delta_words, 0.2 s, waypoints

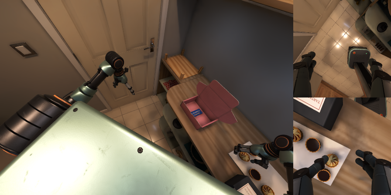R 573 667 15, -4 99 -12, -79 4 61, 67, tips 0 -43 146, 12 41 147, -12 41 147. L -158 548 416, 0 100 0, 88 0 -48, 126, tips 0 75 145, 12 -74 147, -12 -74 147. Base. Camera 765, 0 85 53, 100 0 0

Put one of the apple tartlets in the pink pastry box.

R right 28 near 49 tipnear 1 ccw 5 tipleft 1 open 1t500500500i500501500m500501500 L right 0 tipaway 0 B500500500
